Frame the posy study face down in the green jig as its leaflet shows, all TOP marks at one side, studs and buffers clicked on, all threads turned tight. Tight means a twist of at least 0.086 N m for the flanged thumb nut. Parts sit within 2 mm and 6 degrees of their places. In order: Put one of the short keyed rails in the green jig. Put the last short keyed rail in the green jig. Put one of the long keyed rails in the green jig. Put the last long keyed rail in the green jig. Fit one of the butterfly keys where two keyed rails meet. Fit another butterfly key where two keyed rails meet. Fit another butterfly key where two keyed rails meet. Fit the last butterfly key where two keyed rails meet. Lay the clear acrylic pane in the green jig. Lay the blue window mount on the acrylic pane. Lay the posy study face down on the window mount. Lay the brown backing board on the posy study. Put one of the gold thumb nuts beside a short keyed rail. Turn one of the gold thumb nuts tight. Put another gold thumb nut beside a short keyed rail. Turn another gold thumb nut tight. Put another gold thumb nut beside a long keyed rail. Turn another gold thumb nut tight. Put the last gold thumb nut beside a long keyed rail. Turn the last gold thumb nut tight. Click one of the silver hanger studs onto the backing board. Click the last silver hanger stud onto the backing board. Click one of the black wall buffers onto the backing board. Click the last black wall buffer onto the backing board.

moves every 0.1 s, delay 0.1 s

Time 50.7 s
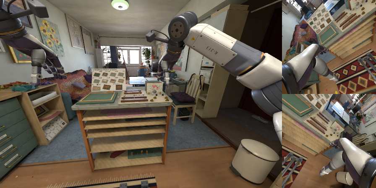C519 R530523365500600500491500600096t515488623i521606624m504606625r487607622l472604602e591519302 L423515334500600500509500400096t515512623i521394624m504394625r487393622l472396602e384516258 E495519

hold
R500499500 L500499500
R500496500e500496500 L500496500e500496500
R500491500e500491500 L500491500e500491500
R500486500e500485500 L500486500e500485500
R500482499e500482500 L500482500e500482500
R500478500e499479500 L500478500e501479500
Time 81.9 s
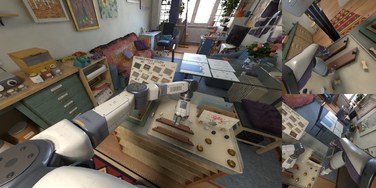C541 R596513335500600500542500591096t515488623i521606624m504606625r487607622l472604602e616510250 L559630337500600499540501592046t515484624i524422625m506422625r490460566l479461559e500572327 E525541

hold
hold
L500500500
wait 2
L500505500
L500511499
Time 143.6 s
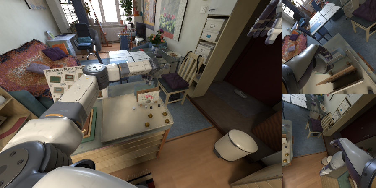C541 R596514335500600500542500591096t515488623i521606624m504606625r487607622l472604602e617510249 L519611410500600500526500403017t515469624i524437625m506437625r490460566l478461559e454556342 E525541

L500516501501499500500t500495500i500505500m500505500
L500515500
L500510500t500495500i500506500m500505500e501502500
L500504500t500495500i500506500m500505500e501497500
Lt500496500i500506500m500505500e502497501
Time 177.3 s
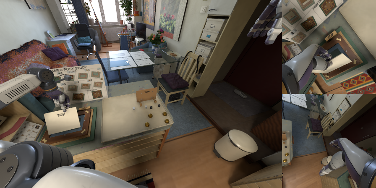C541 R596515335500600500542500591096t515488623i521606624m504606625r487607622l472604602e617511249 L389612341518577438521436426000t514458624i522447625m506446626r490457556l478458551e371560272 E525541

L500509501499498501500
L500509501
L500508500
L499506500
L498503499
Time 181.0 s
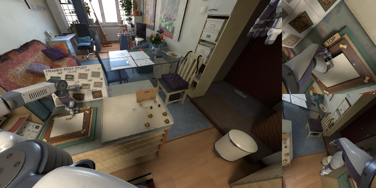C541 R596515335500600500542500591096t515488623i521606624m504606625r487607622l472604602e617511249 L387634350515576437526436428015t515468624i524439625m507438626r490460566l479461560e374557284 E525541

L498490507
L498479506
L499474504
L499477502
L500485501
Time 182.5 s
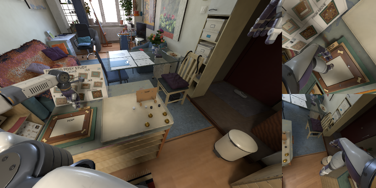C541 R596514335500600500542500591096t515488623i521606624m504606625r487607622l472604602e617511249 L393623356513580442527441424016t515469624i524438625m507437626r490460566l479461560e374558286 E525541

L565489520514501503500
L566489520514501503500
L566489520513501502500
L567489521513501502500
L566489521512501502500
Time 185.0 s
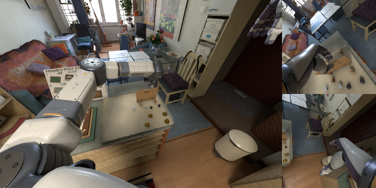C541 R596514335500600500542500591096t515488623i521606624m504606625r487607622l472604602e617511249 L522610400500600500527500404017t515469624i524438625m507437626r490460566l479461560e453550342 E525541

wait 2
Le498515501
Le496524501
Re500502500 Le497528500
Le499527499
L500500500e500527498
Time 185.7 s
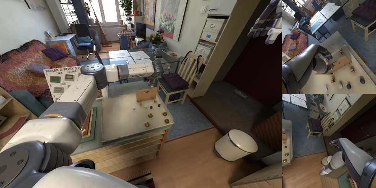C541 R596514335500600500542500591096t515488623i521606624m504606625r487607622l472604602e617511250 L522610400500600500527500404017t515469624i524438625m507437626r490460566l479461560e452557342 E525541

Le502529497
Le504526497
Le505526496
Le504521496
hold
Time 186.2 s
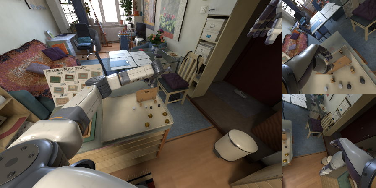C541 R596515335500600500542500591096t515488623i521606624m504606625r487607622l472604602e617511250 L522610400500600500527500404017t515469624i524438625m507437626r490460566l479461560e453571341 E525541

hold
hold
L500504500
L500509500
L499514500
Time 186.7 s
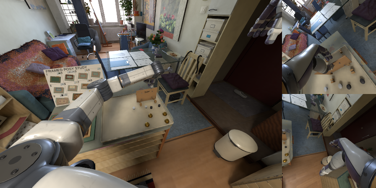C541 R596514335500600500542500591096t515488623i521606624m504606625r487607622l472604602e617511250 L522611400500600500527500404017t515469624i524438625m507437626r490460566l479461560e453574340 E525541

L500517500t500495500i500504500m500506500
L500515501
L500509500t500495500i500504500m500506499
L500504500t500495500i500505500m500506499
Lt500496500m500506500
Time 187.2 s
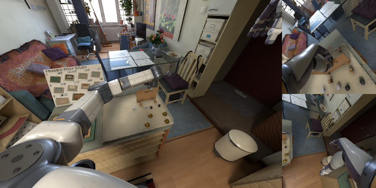C541 R596514335500600500542500591096t515488623i521606624m504606625r487607622l472604602e617511249 L522617400500600500527500404007t515465624i524441625m507443626r490460566l479461560e453577339 E525541

Lt500495500i500505500
Lt500500499i500505500m500499500
Lt501492497i499503499m499504497
Lt502478491i497508496m499511494r500500498l500500498
Lt504466484i496513493m498516491r500500497
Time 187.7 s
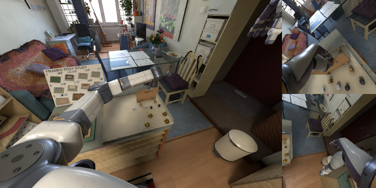C541 R596514335500600500542500591096t515488623i521606624m504606625r487607622l472604602e617511250 L522617400500600500527500404000t515462624i524447625m506447625r490460566l479461560e453577339 E525541

Lt505465482i497515492m498517490r500500497l501500497
Li497516492m497518490r500500497
Lr500500497l501500498
Li494514493r500500497l500500498
L500497500r500500497l500500498
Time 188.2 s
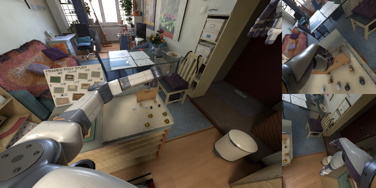C541 R596514335500600500542500591096t515488623i521606624m504606625r487607622l472604602e617511250 L522618400500600500527500404000t515460624i526448625m506448625r490460561l479460556e453577339 E525541

L500492500
L498484500r500499497l500499498
L496475499
L486472496
L472475492i494515493r499499499l500499498
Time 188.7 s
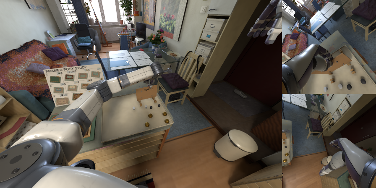C541 R596514335500600500542500591096t515488623i521606624m504606625r487607622l472604602e617511249 L521610399500600500527500404000t515460624i526448624m506447625r490459557l479459553e453575340 E525541

L454483487
L440490484499500500500
L432493481i499517492r500498499e434497484
L431491480498500500500e433492479
L435485479496500499500e439489476
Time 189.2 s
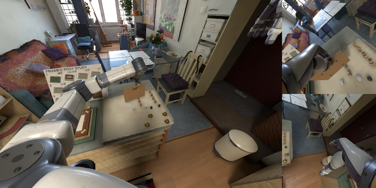C541 R596515335500600500542500591096t515488623i521606624m504606625r487607622l472604602e617511249 L494603392500600500527500404000t515460624i519446625m506449625r490458556l478459551e429573336 E525541

L438477478494500499500e445485474
L441469476492500498500t503467482i501518491m499516490e451480473
L444463475489500498500
L443466474488500497500
L441475473487500497500
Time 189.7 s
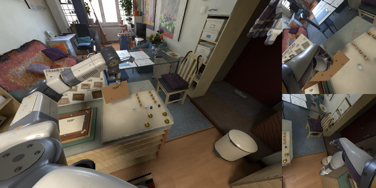C541 R596515335500600500542500591096t515488623i521606624m504606625r487607622l472604602e617511249 L466591381503599490527489404000t515459624i518446625m505449625r490457556l478459551e401565323 E525541

L438486471486500496500t502468483i501519491
L436495470485500496500
L435501470486500496500
L434503470486500496500t501467483i497516493
L436506470486500497500
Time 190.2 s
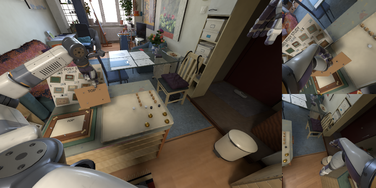C541 R596515335500600500542500591096t515488623i521606624m504606625r487607622l472604602e617511249 L431585364510593465525463410000t515460624i523447625m505448625r490457556l478459551e381555301 E525541

L439512471487500497500e482482455
L442522473488500497500t502468483i500518492e487486460
L445533475488500497500
L449540477489500497500i501519491
L456542479491500497500
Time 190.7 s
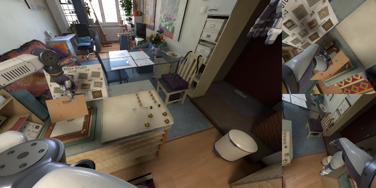C541 R596514335500600500542500591096t515488623i521606624m504606625r487607622l472604602e617511250 L401595349515582445522443421000t514460624i517446625m505448625r490457556l478459551e372546279 E525541

L467539484493500499500
L479534490496500500500t501467483i497513494
L490525496498500500500i496510495m499518489
L496517499
L499509500i497512494
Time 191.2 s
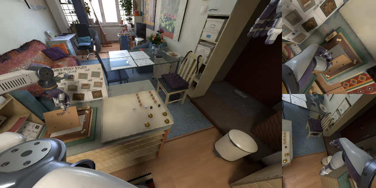C541 R596514335500600500542500591096t515488623i521606624m504606625r487607622l472604602e617511250 L388612342518576438521435427000t513460624i524448625m506447625r490457556l478459551e372543274 E525541

hold
L501501499
hold
hold
hold
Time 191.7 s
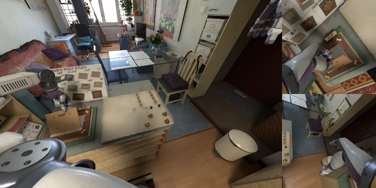C541 R596514335500600500542500591096t515488623i521606624m504606625r487607622l472604602e617511250 L389614342517576438521436426000t513460624i525448624m507447625r490457556l478459551e372543274 E525541

hold
Lt503467482i496511495
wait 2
L500501500499499502500
L500503500499498503500
L500504500499498504500
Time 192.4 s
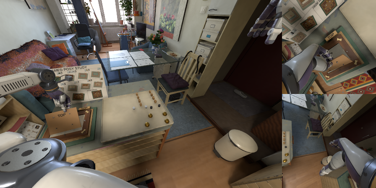C541 R596514335500600500542500591096t515488623i521606624m504606625r487607622l472604602e617511250 L388614342517576438523435427000t514460624i525448624m507447626r490457556l478459551e372543274 E525541

L500504500499498504500
L500504500t504467483m498519488
L499505500499500501500
L497504499
L497502499
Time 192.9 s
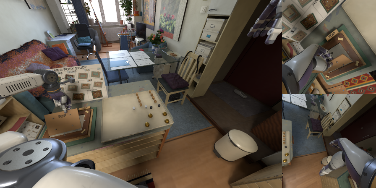C541 R596514335500600500542500591096t515488623i521606624m504606625r487607622l472604602e617511250 L388616342515576437527435428000t514460624i525448624m506447625r490457556l478459551e372543276 E525541

L497500499
L499500499
L502502500499500503500
L505504500499500505500t505467483i495512494
L506504500
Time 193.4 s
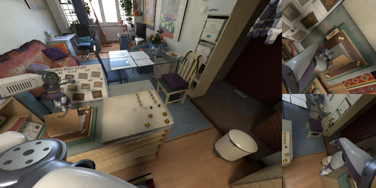C541 R596514335500600500542500591096t515488623i521606624m504606625r487607622l472604602e617511250 L387617342514576436528435429000t514460624i525448624m506447625r490457556l478459551e372543276 E525541

L504502498
L502501497499500500500i498515493
L500500497
L500500498
Li494512494m499519488
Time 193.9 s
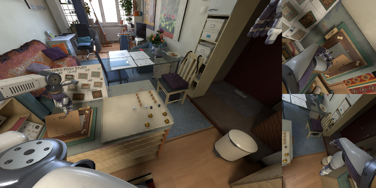C541 R596514335500600500542500591096t515488623i521606624m504606625r487607622l472604602e617511250 L389618341511576436530435430000t514460624i527449624m506447625r490457556l478459551e372543277 E525541

hold
hold
L500500500t502482493i498506498m499510495
Lt501500500i501501500m500501500
Lt501502500i502499500m500498500
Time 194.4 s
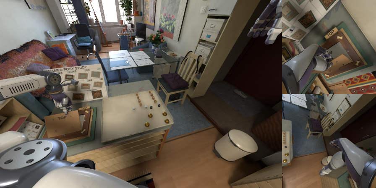C541 R596514335500600500542500591096t515488623i521606624m504606625r487607622l472604602e617511250 L389618341512576436530435430000t513461624i524447625m505447626r490457556l478459551e372543276 E525541

Lt501504500i502497500m501496500
Lt501506500i502492500m500492499r500501502l500501501
Li500492500r500500504l501503503
Lt500503500i498495500r500501504l501502505
Li498498501m501500500r500503504
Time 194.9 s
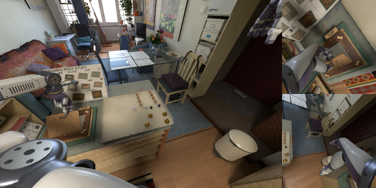C541 R596514335500600500542500591096t515488623i521606624m504606625r487607622l472604602e617511250 L389618341511576436530435430014t515468624i526440625m506438625r490458559l479461553e372543276 E525541

L499501501501501498500r500502504l500500502
L498502503502502495500i499500500r500501505l500500502
L496506506502502493500
L495510511502501493500l500500502
L495515514502501495500r500500501
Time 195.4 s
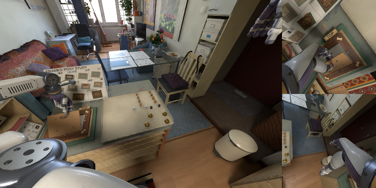C541 R596514335500600500542500591096t515488623i521606624m504606625r487607622l472604602e617511250 L388620342515576437523435428014t514468624i524439625m507438625r490460565l479461557e372544277 E525541

L496519515l500500502
L497522513
L498523510500500500500
L498522508
L497519507
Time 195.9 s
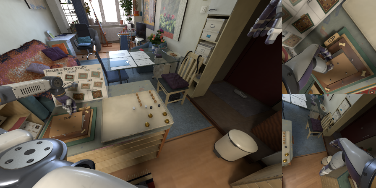C541 R596514335500600500542500591096t515488623i521606624m504606625r487607622l472604602e617511249 L387629348518576438521435427015t514468624i524439625m507438625r490460566l478461559e374548283 E525541

L498513507
L498505508
L498494508
L498481507
L498474504
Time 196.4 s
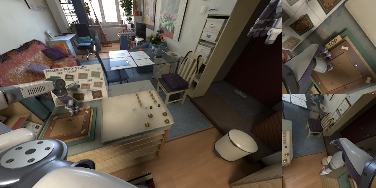C541 R596514335500600500542500591096t515488623i521606624m504606625r487607622l472604602e617511249 L385634352518576438521435427014t514468624i524439625m507439625r490460566l478461559e375551288 E525541

L499474502
L499482501
L500492501
L500498501
hold
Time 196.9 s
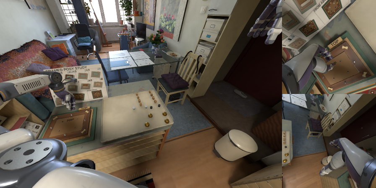C541 R596514335500600500542500591096t515488623i521606624m504606625r487607622l472604602e617511250 L385624354517576438521435427014t514468624i524439625m507439625r490460566l478461559e374550286 E525541

hold
hold
L509500503501501500500t501511500i500489500m500489500
L521501506503503501500
L539502512506506501500
L554502515508508502500t500503500
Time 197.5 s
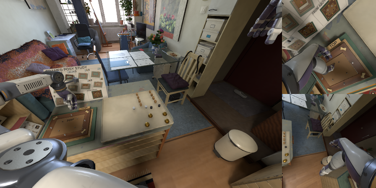C541 R596514335500600500542500591096t515488623i521606624m504606625r487607622l472604602e617511250 L389624355516577439520437425030t515476624i524431625m507431625r490460566l478461559e375550287 E525541

L564501516510509502500
L569501514511510501500
L571502510511511501500
L572503506511511501500
L571503501511510500500
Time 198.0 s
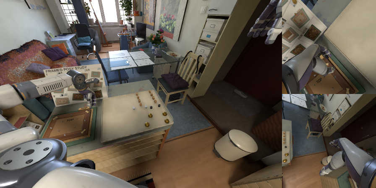C541 R596514335500600500542500591096t515488623i521606624m504606625r487607622l472604602e617511250 L416625362505586450509450414036t515479624i524428625m507428625r490460566l478461559e378554295 E525541

L572502497511510499500
L572502492511510499500e517514526
L571503488511510499500e519512527
L570502484511511499500e522513528
L568503480511510498500e526519528
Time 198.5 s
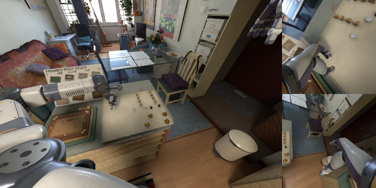C541 R596515335500600500542500591096t515488623i521606624m504606625r487607622l472604602e617511250 L457627361497595470491469405036t515479624i524428625m507428625r490460566l478461559e386562308 E525541

L567503476510510498500e531522529
L566503474510510497500e535522529
L566502470510510497500
L564503467510509497500
L557505469508508497500
